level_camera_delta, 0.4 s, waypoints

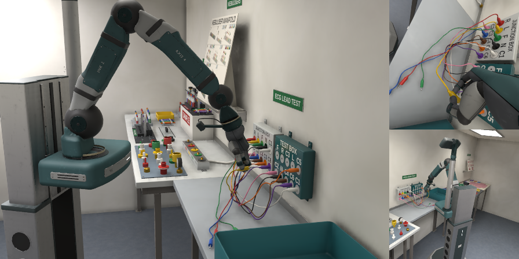R 151 388 1146, 18 78 -59, 43 48 76, 0, tips 16 36 106, 19 56 108, 7 45 63. Base. Camera 575, 0 22 98, 100 0 0

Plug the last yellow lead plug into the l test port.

R521483501490473515500t504512494i503488492m500500500 B500500500
